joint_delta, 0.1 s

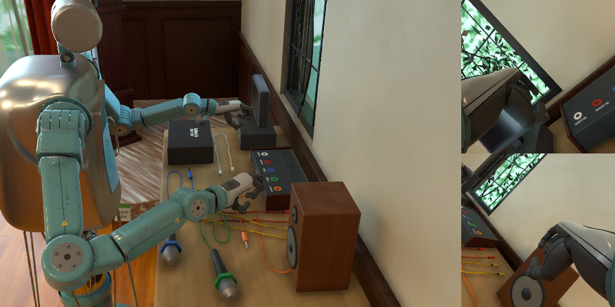R joints 0 56 -4 123 44 -21 12, 503 -273 221, 60 28 -75, 68 31 66, 15, tips 17 26 106, 17 68 107, 6 43 74. L joints 21 31 -10 100 19 -30 15, 624 305 179, 66 -7 -75, -75 8 -66, 11, tips 18 -29 106, 17 -65 108, 6 -43 74. Torso joints 339. Base. Camera 232 -1222 862, 19 87 -46, 98 -21 1

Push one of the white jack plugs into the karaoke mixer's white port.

R491508516516491499517500t501501500i500500500m500500500 L499503508520499490504500t500500500i500500500m500500500 T476
